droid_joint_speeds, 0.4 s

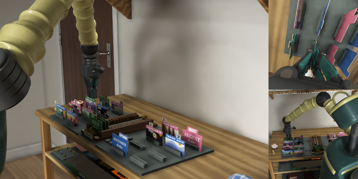R joints 125 -13 25 76 -18 -50 -33, 823 137 99, 0 0 -100, -93 36 0, 0. Torso joints 603. Camera -486 -1029 541, 80 56 -24, 57 -82 -2

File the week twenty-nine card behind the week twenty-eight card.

[0.28, 0.11, 0.04, 0.22, 0.02, -0.09, -0.03, 1.00, 0.000]
